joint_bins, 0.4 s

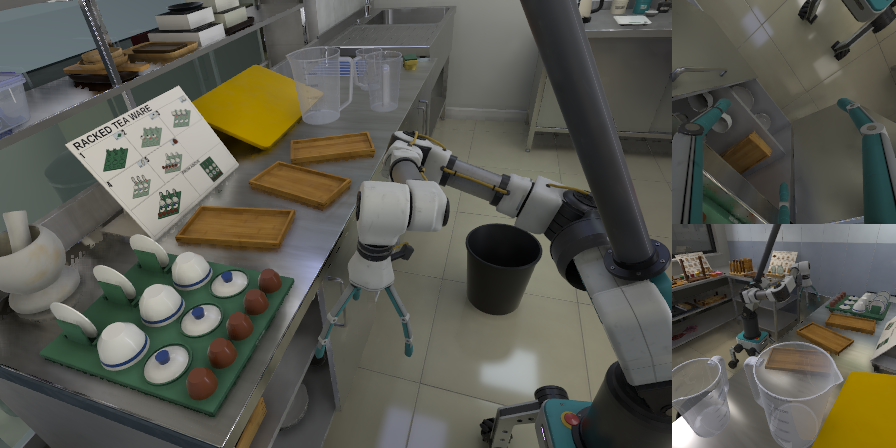R joints 133 21 -75 117 102 -100 -5, 601 55 828, 15 5 -99, -22 97 1, 175, tips 0 -96 200, 84 48 200, -84 48 200. Torso joints 47. Base. Camera 513 567 1475, 18 -79 -59, -98 -16 -9

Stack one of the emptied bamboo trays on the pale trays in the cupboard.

133 139 131 101 99 133 27 255 128 128 128 128 128 128 128 128 128 129 128 128 128
